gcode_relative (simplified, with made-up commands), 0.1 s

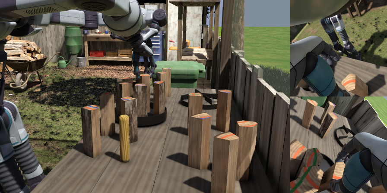R 587 107 1080, 0 -1 -100, 64 77 0, 45, tips 22 22 153, 31 87 154, 5 89 154. L 597 503 1117, 1 0 -100, 79 61 0, 91, tips 22 -2 153, 30 -113 154, 6 -114 154. Base. Camera 563 -1286 1344, 2 97 -26, 100 -2 -1

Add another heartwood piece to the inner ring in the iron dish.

T1 G91 G1 X-1.4 Y-0.5 Z-1.8 A0.0 B0.0 C0.0 S30.7
T2 G91 G1 X0.0 Y0.0 Z0.0 A0.0 B0.0 C0.0 S91.2
